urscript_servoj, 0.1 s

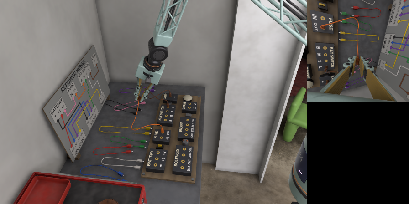R joints 25 54 104 -41 -1 -70, 848 -374 179, 36 -15 -92, 93 -3 37, 14. Torso joints 332. Base. Camera 528 738 1027, 17 -77 -61, -98 -18 -6
servoj([0.4335, 0.9363, 1.8195, -0.7209, -0.0164, -1.2220])
rq_move(234)
set_torso([0.332])
set_base([0.000, 0.000, 0.0000])

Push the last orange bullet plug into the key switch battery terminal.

servoj([0.5331, 0.9066, 1.9711, -0.8334, -0.3175, -0.9935])
rq_move(255)
set_base([0.000, 0.000, -0.0001])
